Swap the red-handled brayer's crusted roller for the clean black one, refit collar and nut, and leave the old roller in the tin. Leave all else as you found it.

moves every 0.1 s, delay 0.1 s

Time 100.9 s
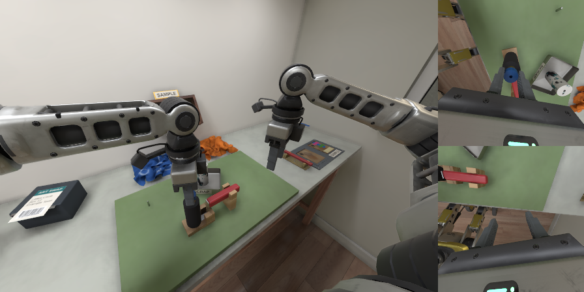C531 R539564333500600500560500580060e602531305 L480577312500600500505500600028e423518269

L501500500500555500500
L500500500499555500500e499507501
L500500500499555500500
L500500500500554500500e500504501
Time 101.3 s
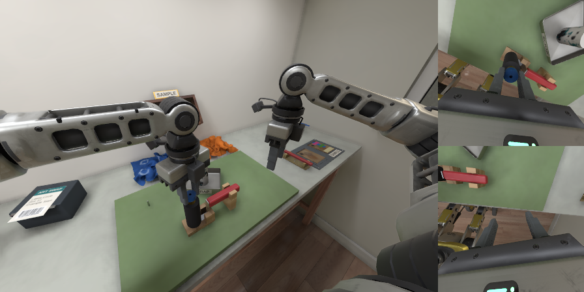C531 R539564333500600500560500580060e602531305 L480577312500600500577500564028e423521269

L500501500500554500500
L500500500500554500500
L500500500500555500500e499503500
L500500500500555500500
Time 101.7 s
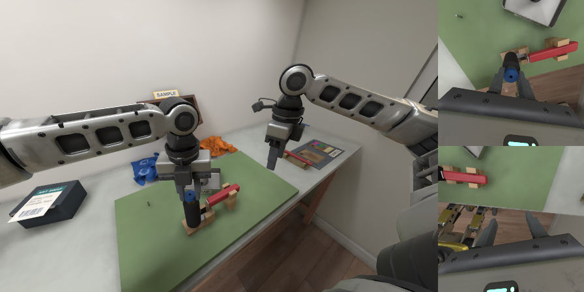C531 R539564333500600500560500580060e602531305 L480577313500600500599500486028e422523269

L500500500500550500510
L500500500500531500509
L500500500500511500500
hold
